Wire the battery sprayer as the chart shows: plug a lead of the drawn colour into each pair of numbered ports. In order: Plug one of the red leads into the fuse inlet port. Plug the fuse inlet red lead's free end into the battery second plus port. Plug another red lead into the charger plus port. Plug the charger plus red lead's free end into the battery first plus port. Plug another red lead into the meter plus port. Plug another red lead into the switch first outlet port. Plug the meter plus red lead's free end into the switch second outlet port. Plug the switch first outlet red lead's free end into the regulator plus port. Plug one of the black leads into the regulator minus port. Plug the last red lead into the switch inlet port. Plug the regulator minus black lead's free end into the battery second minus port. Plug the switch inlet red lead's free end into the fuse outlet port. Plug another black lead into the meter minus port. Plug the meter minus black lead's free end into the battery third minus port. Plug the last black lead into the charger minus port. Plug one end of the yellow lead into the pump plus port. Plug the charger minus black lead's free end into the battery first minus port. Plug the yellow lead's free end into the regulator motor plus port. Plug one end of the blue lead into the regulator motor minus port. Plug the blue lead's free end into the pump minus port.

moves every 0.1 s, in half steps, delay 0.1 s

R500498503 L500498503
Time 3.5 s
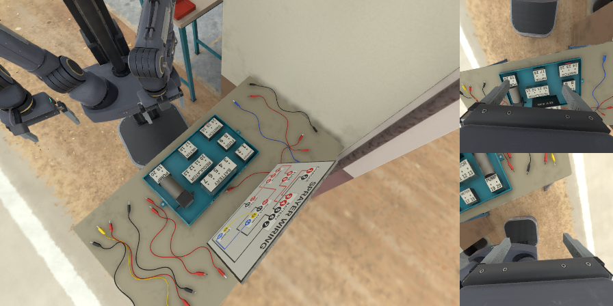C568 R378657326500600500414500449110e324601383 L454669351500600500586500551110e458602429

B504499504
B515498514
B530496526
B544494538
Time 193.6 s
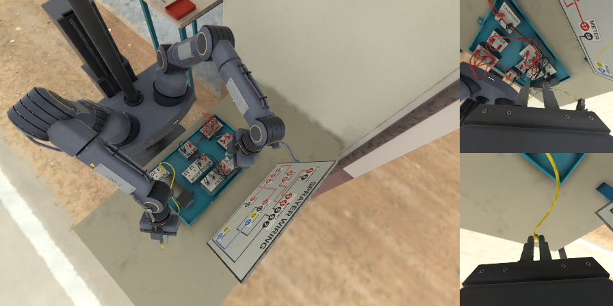C568 R455704249495589455599499488010e403608312 L508675314465594498510502401026e495619386

R505440520521506497500 L507464549501464486500
R508442526523506496500 L508472555504464486500
R509444532523508496500 L507480558504466486500
R509454541521506497500 L507486558506466485500
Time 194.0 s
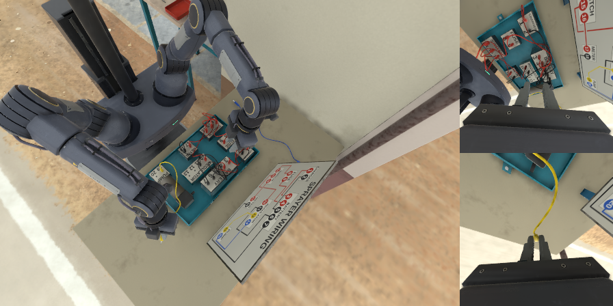C568 R456691254496595470599499483010e398607312 L510669325476597492535501407026e489609400

R511460549521506497500 L508488560507464487500
R514470554521506497500 L508490560507464489500
R516478557522506494500 L508494560507466487500
R518484561522508494500 L507496561509466488500
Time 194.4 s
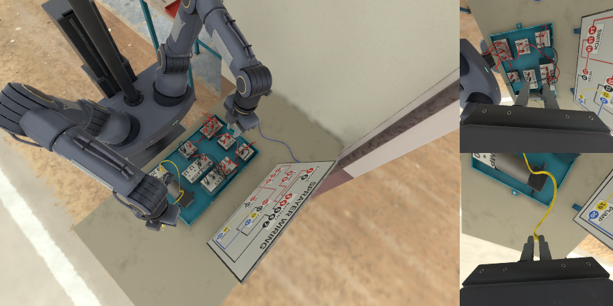C568 R460685265497599486598500479010e396606313 L512667337487599492559501419026e484603412

R517488562522508494500 L507496561509464488500
R516494560522506494500 L508498560510464490500
R517498562522506494500 L509498561510464490500
R517498562522506494500 L508498560513466490500
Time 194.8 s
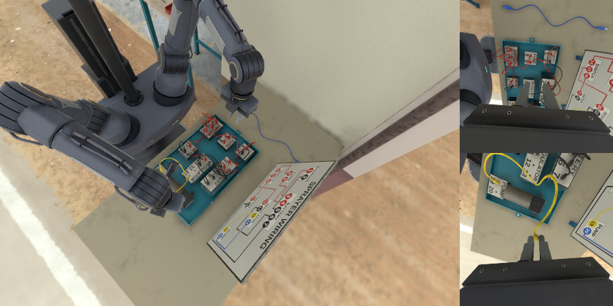C568 R463683277501600502596500474010e396606313 L514667350497600497578500437026e479601421

R518500564522506494500 L507500561514464492500
R515500563521508493500 L507502561514464492500
R515502563521506493500 L508502560512464493500
R517502562521506493500 L508502560513466495500
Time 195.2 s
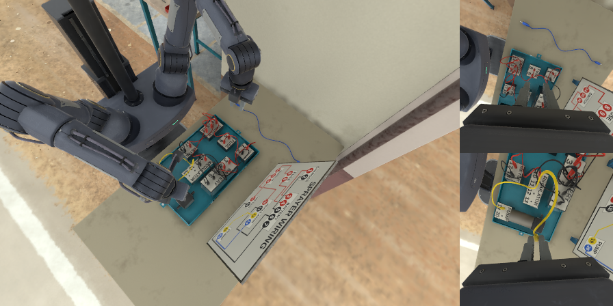C568 R467684291506598517595500469010e395606314 L516667362502600506592500460026e477600427

R517504562523506492500 L509506561513464495500
R516506560521508493500 L507508558513466495500
R517506562521506493500 L506510559516464496500
R517512559521506493500 L506516556515464498500
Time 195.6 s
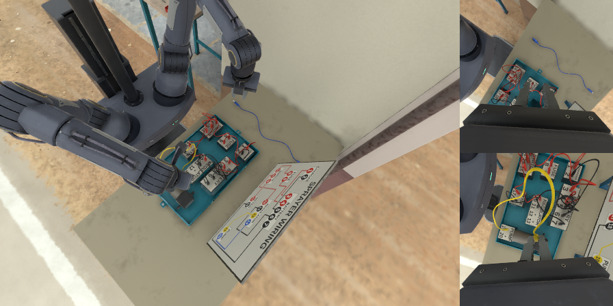C568 R471685303512594531593500464010e394606313 L518669374502599517599500485026e476600431

R516522557522506490500 L507524553515464498500
R512532550522506490500 L506536543514466501500
R510540542520506491500 L502546531514466501500
R509550532520508491500 L501552522514464501500
